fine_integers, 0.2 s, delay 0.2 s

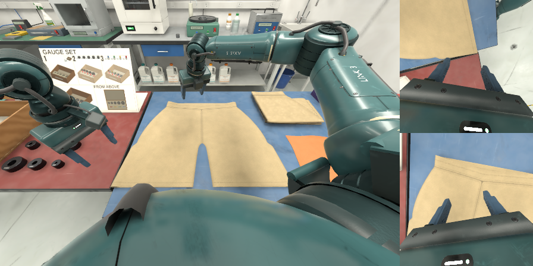R 597 -193 142, 34 1 -94, 3 -100 0, 76. L 392 150 168, 0 0 -100, -64 77 0, 73. Base. Head -22 49. Camera 102 -29 471, 61 -24 -75, -37 -93 0
59667,-19256,14194,-30882,-527,-5345,7551,39243,14971,16753,10683,-29540,53,7250,0,0,0,-3802,8514

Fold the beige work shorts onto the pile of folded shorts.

65080,-15043,10797,-30495,-787,-7386,6542,39027,15856,12197,14432,-27894,57,6141,3,-8,0,-3809,8509
